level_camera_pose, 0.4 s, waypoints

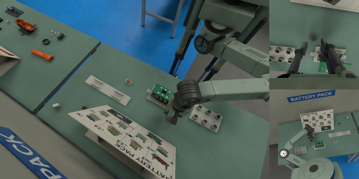R 166 677 199, 0 100 0, -90 0 43, 42. Base. Camera 757, -2 90 44, 100 3 0
R542669300500600500410500543042 B500500500

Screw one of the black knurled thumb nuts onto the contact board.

R542684299500600500407500538042
